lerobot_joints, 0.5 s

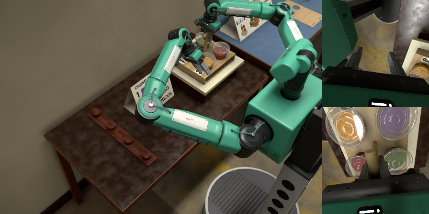R joints 101 39 -87 89 -82 100 -40, 638 -221 292, 0 0 -100, 100 1 0, 17. L joints 106 34 -83 101 -36 96 157, 436 71 388, -55 -27 -79, 84 -23 -50, 59. Torso joints 610. Base. Camera -231 1053 1526, 44 -46 -77, -72 -69 0
{"right_j1.pos": 101.0, "right_j2.pos": 39.3, "right_j3.pos": -86.6, "right_j4.pos": 88.7, "right_j5.pos": -81.8, "right_j6.pos": 100.4, "right_j7.pos": -40.2, "right_grip.pos": 16, "left_j1.pos": 106.4, "left_j2.pos": 34.1, "left_j3.pos": -83.5, "left_j4.pos": 100.7, "left_j5.pos": -35.9, "left_j6.pos": 96.5, "left_j7.pos": 156.8, "left_grip.pos": 54, "t1.pos": 610.3, "forward.pos": 0.0, "left.pos": 0.0, "turn_left.pos": 0.0}

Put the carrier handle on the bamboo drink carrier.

{"right_j1.pos": 102.0, "right_j2.pos": 39.0, "right_j3.pos": -88.4, "right_j4.pos": 88.1, "right_j5.pos": -80.7, "right_j6.pos": 99.8, "right_j7.pos": 5.1, "right_grip.pos": 8, "left_j1.pos": 106.3, "left_j2.pos": 34.1, "left_j3.pos": -83.6, "left_j4.pos": 100.5, "left_j5.pos": -36.0, "left_j6.pos": 96.5, "left_j7.pos": 156.6, "left_grip.pos": 54, "t1.pos": 611.2, "forward.pos": 0.0, "left.pos": 0.1, "turn_left.pos": 0.0}
